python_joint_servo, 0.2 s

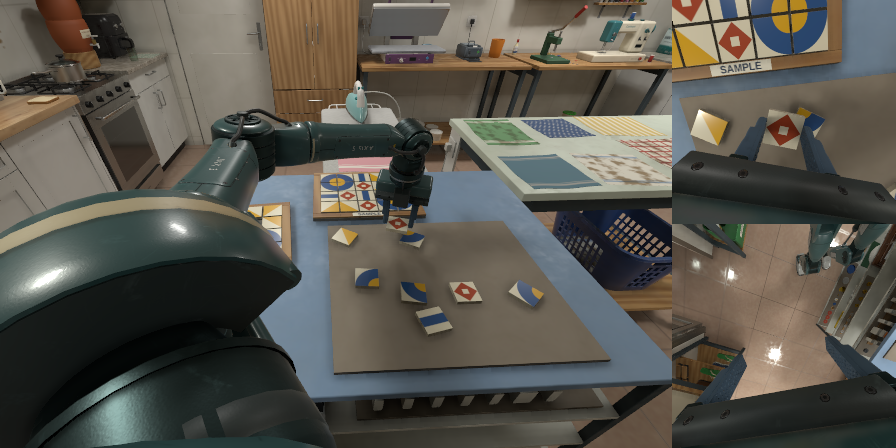R joints 13 115 13 116 -55 101 -150, 300 -375 1241, 0 0 -100, 0 100 0, 110. L joints 81 62 -88 76 -99 79 54, 527 456 974, 10 9 -99, 62 -79 -1, 48. Torso joints 466. Base. Head 55 38. Camera 79 71 1407, 45 65 -61, 82 -57 0
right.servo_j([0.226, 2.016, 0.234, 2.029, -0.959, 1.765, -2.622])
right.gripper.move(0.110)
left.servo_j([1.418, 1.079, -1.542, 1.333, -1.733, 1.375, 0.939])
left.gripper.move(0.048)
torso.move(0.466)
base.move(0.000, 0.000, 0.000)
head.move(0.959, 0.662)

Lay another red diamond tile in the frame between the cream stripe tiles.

left.servo_j([1.397, 1.230, -1.536, 1.443, -1.734, 1.369, 0.960])
left.gripper.move(0.039)
head.move(0.958, 0.662)
